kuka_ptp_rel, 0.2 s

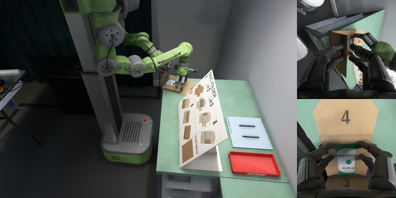R joints -29 -19 75 46 135 127 -90, 438 -1 850, 0 0 -100, -28 -96 0, 72, tips 18 -44 147, 18 44 147, -18 43 147, -18 -45 146. L joints -44 -54 32 132 136 86 2, 336 59 914, 64 -19 -74, 71 -21 67, 14, tips 18 15 147, 18 -15 147, -18 -15 146, -18 15 147. Torso joints 713. Base. Camera 370 -1000 1677, -11 70 -70, 99 12 -4

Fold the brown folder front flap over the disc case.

R: GRIP(72.4)
R: SET_middle({middle_x 0.0, middle_y 1.3, middle_z 1.0})
L: PTP_REL {A1 5.14, A2 4.69, A3 0.94, A4 -4.61, A5 3.61, A6 -0.47, A7 -4.97}
L: GRIP(12.9)
